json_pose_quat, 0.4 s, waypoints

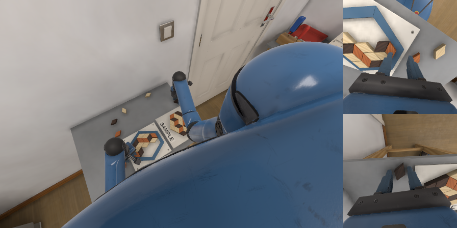R 488 -368 23, 0 0 -100, -100 -9 0, 40. L 317 75 56, 0 -1 -100, -24 97 -1, 40. Base. Camera 83 -36 809, 38 -26 -89, -57 -82 0
{"right": {"position": [0.488, -0.368, 0.023], "rotation": [0.001, -0.737, 0.676, -0.001], "gripper": 0.040}, "left": {"position": [0.317, 0.075, 0.056], "rotation": [0.001, 0.123, -0.992, 0.003], "gripper": 0.040}, "base": [0.000, 0.000, 0.000]}

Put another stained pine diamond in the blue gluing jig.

{"left": {"position": [0.319, 0.133, 0.050], "rotation": [0.000, 0.247, -0.969, -0.002]}}
